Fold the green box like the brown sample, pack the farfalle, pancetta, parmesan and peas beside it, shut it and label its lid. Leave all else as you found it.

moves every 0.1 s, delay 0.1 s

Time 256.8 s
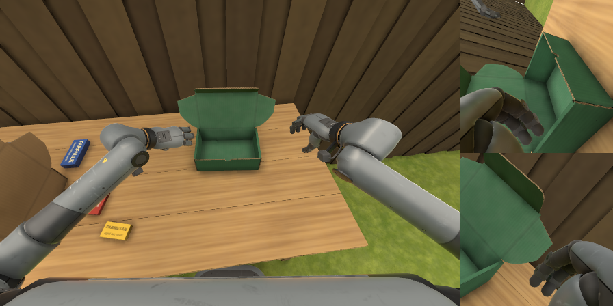C553 R563613345492597524468475592055t516511624i527583625m506583625r484583621e623583237 L451629355494585552405511471050t517487623i527420624m506420624r484420621e391601247 E499553

R534509488496498498500r500501500 L477495484488489495500i500498500
R534509488495498498500 L477495485488489495500t500502500i500498500m500498500r500498500
R534509488495498498500r500501500 L477495485488489494500i500498500
R534509488495498498500t501499500i500501500m500501500r500501500 L476496485488489494500t500502500i500498500m500498500r500498500
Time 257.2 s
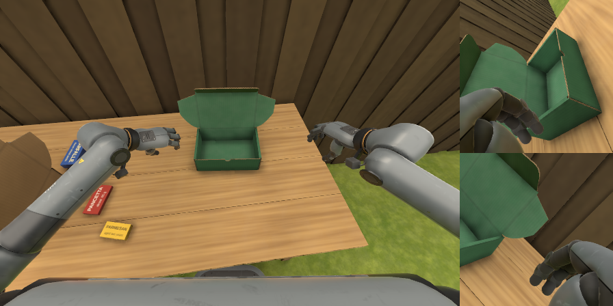C553 R578617340494598517465482592058t516510624i527584625m506584625r484584621e626572228 L441627347495594534412512454054t516488623i527418624m506418624r484418621e388598241 E499553

R534509488495498498500r500501500 L476496485488489495500t500502500i500498500m500498500r500498500
R534509488495498498500t500498500i500501500m500501500r500501500e502480489 L476496485488489495500t500502500i500498500m500498500r500498500
R535509488495498498500t500499500r500501500e501483489 L477496485488489494500t500502500i500498500m500498500r500498500
R534509488495498498500t500499500i500501500m500501500r500502500e500488490 L477496485488489495500t500502500i500498500m500498500r500498500
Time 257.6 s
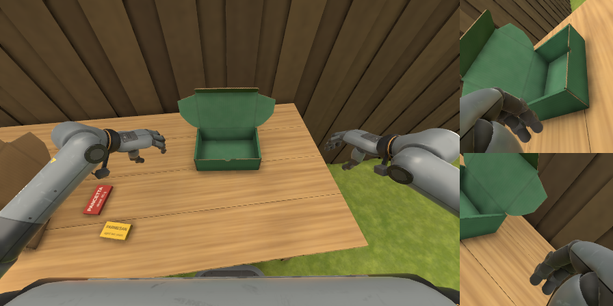C553 R593621334496599510461489592060t517508624i527585625m506585625r484585621e627564222 L431626340499599517422510438059t516491623i527416625m506416624r484415621e386595235 E499553

R534509488495498498500t500499500i500501500r500501500e500491491 L476495484488489495500t500502500i500498500m500498500r500498500
R532509488496499498500 L477496485488490495500
R519505493497499499500 L486497491493494497500
R506501498
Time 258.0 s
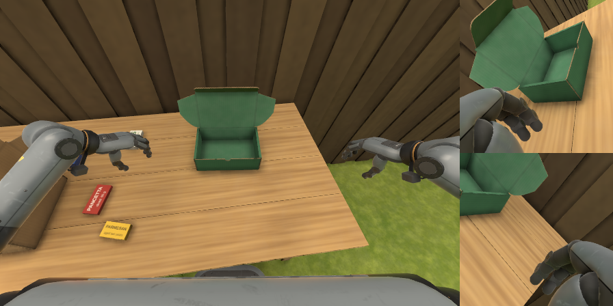C553 R603623330497600505460494591062t517508624i527586625m506586625r484586621e627561219 L423623335504600504430505429062t516492623i527414625m506414624r484414621e384592231 E499553

hold
L500501501
hold
hold
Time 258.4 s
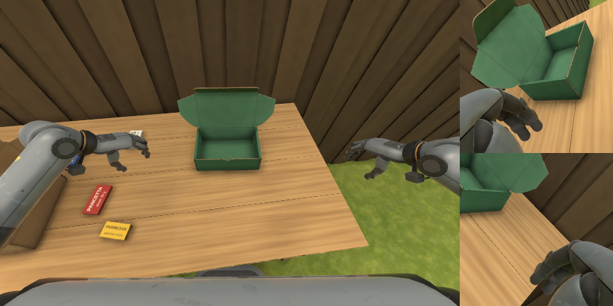C553 R603624330498600505459495591062t517508624i527586625m506586625r484586621e627561219 L423624335503600504430505429062t516492623i527414625m506414624r484414621e384592231 E499553

B498500502
B494500508
B487500518
B480499529
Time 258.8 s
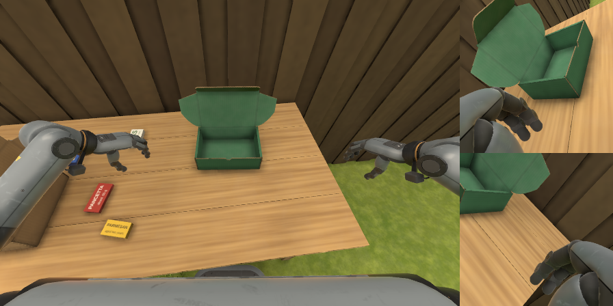C553 R603624330498600504459495591062t517508624i527586625m506586625r484586621e626561218 L423624334503600504430505429062t516492623i527414625m506414624r484414621e384592230 E499553

L499499497 B473499539
R499499498 L498499497 B466499546
L499499498 B460498552
R500499500 B455498560
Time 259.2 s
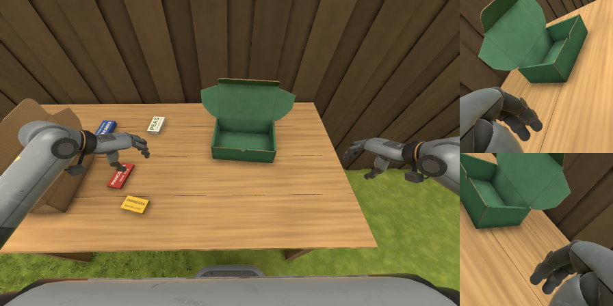C553 R603624330498600504459495591062t517508624i527586625m506586625r484586621e627561218 L423624334503600504430505429062t516492623i527414625m506414624r484414621e384592236 E499553

B451497566
B448496571
R500500499 L500499499500499500500 B445496576
L500499499 B442496577
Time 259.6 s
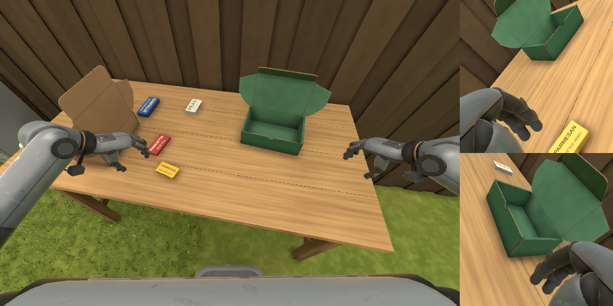C553 R603624331498600504459495591062t517508624i527586625m506586625r484586621e627561219 L423624334503600504431505428062t516492623i527414625m506414624r484414621e385592237 E499553

L500499499500500500500 B440495578
B439495582
B439495581
R500500500 B440495577
